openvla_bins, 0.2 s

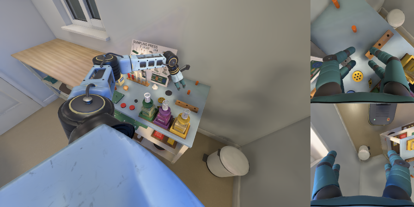R 440 238 93, 0 61 79, -67 -58 46, 112, tips 19 -66 131, 19 66 131, -19 66 131, -19 -66 131. L 168 -123 707, 42 48 77, 24 76 -60, 31, tips 18 24 132, 19 -23 131, -19 -24 131, -19 23 131. Base. Head 48 52. Camera 634, 0 -62 -79

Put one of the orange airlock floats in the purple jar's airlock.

128 128 128 128 128 128 255 128 128 128 128 128 128 128 128 128 128 128 128 154 127 153 131 123 103 71 128 128 128 128 128 128 128 128 128 128 129 128 128 128 128 128 128
